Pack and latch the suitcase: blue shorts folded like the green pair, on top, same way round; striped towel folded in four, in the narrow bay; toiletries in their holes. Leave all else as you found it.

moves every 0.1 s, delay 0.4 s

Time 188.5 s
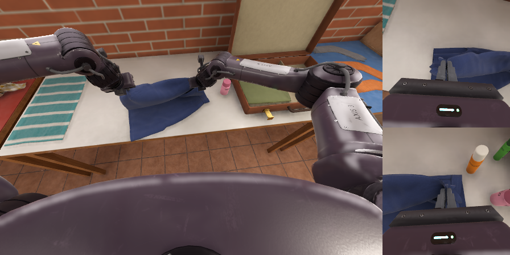C562 R509629391480572566596500529004e588557309 L430607357482579559596500529003e385528274

R502505493511500503500 L506517480508500502500e498516503
R502505493511500503500 L506518479508500502500e498519504
R503505494511500504500 L506519480508500503500e500518505
R502505494511500504500 L506519481508500503500
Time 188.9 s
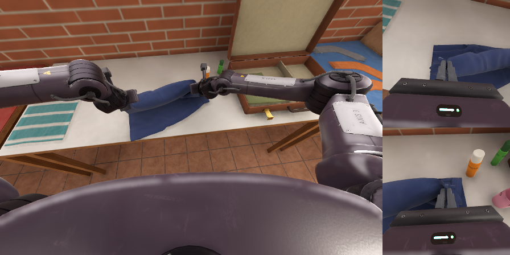C561 R509631389477559577596500529004e593560306 L432613348479570568596500529003e383534272

R502505493511500503500 L506520482507500502500
R502507493509500503500 L506520482506500502500e513497518
R503506494507500503500 L505519483505500502500e521493528
R503506494506500502500 L505521484504500501500e526496532
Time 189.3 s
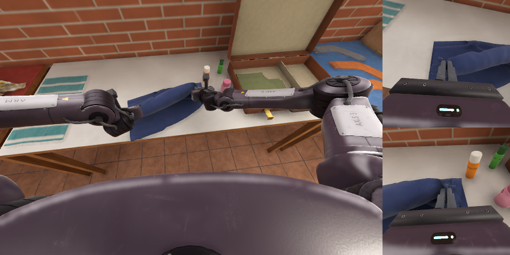C561 R510633386474546585596500529004e595562305 L435620340477562575596500529003e382539273

R503506494506500502500e493513499 L504522485504500501500e526508530
R502506495506501502500e494517498 L504521486503500501500
R502506495505501502500e494516498 L503518488503500501500
R502504495503500501500e497511498 L502514490502500501500e509520509
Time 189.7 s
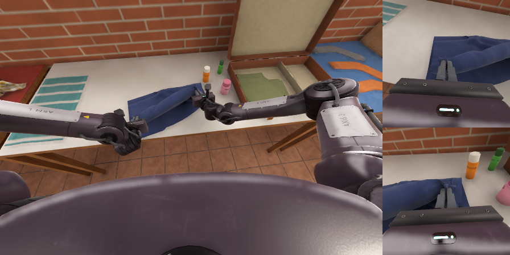C561 R511636384472535590596500529004e593564305 L437630333476554581596500529003e388539281

R501502496502500500500e499509497 L502509493501500501500e503517504
L501504496
R501499500501500501500 L500501498
hold
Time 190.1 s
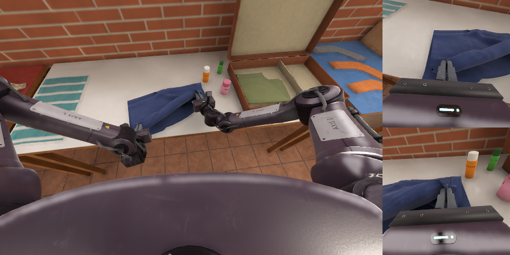C561 R511639381472527592596500529004e590570304 L438639328475549583596500529003e398547292

R501500499
hold
R500499499 L500498499
R500496501 L499493500
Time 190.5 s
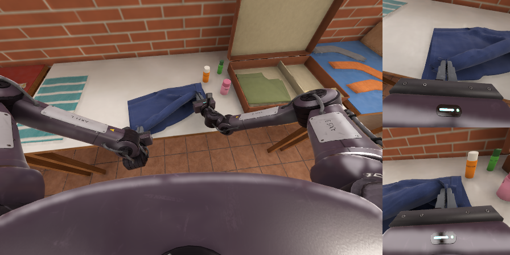C561 R511640381472526592596500529004e590572304 L439641327475549584596500529003e398549293

R499493503502500500500e501504498 L498486503e491498492
R499489505503500501500e502508496 L497478506501499500500e485498486
R499486506504501501500e500505498 L496472508e482496482
R498484508504501501500 L495469510e484492483
R497485508504500501500 L495469512e488488486
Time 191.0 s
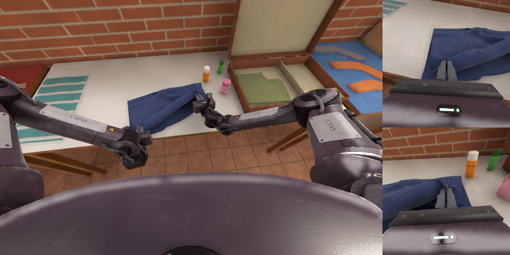C561 R511639381472526592596500529004e590571304 L439639327475549583596500529003e397548292

R497486508504500502500 L494471513e492484489
R497487509504500502500 L495472514e496481492
R498486509504500501500 L495472515501500501500e497476492
R498486509504500501500 L495472515e500471493
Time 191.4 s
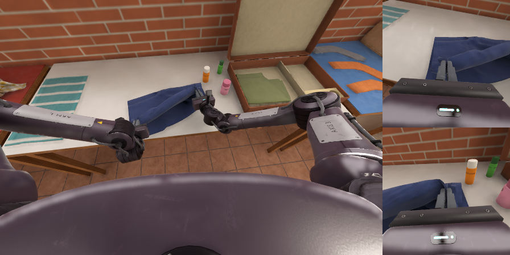C561 R510634385472521594596500529004e591573303 L437629331475549584596500529003e390546285

R498487509505500502500 L495472516502500501500e501472491
R497487509505501502500 L494473518e495481486
R497487509505500501500 L494473520502499500500e489495479
R497487510505500501500 L494473521502500500500e487502481
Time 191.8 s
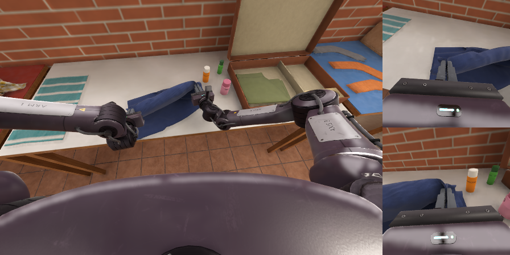C561 R509628389471514595596500529004e589572304 L434615339474548584596500529003e387534279

R497488510505500502500 L494475521502500501500e490506483
R497489511505500502500 L494476523503500501500e491510487
R498490512505500501500 L494479523e494508491
R497491512505500502500 L494481524502500501500e499501496
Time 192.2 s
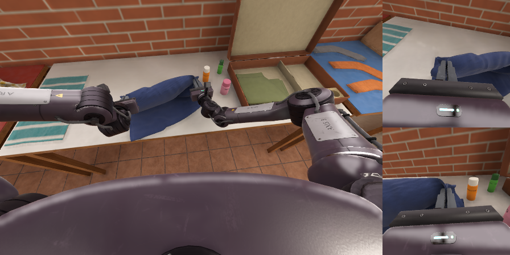C561 R507623393471507596596500529004e586572305 L431605346474546585595500530003e384530273

R497492513504501502500 L494483525503500501500
R496493514504500501500 L494485526503500501500e500505501
R496494515504500501500 L493486527503500501500
R496495516503500501500 L491487527503500501500
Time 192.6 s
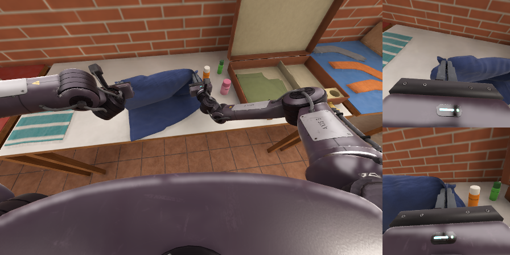C561 R506618399471500596596500529004e583573307 L428595357473543586595500530003e380533267

R496495517503500501500 L492488529504500501500
R496494517504500501500 L492490529504500501500
R495496517504500501500 L492493529503500501500
R496498517503500501500 L492495529503501501500e506503512
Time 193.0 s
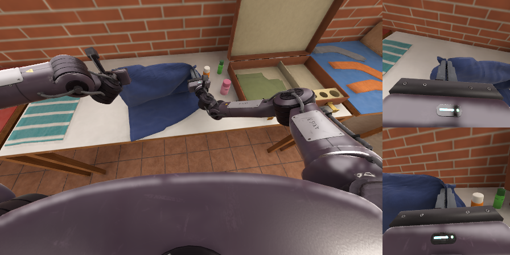C561 R504616406471492595596500529004e576575308 L424588370472539588595500530003e380534267

R496500515503500501500 L493497526503501501500e506505512
R496501514503501501500 L494498522503500501500
R498502510502501501500 L496499517503500501500
R500501506501500501500 L498500511
